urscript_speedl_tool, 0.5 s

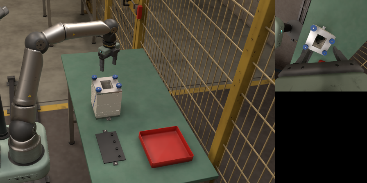R -58 982 1474, 0 100 0, 65 0 76, 80. Base. Camera 1281, 6 61 79, 100 -10 0

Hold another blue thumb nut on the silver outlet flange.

speedl(in_tool([0.002, -0.037, -0.022, 0.00, 0.00, 0.00]), a=5)
rq_move(69)
set_base([0.000, 0.000, 0.000])
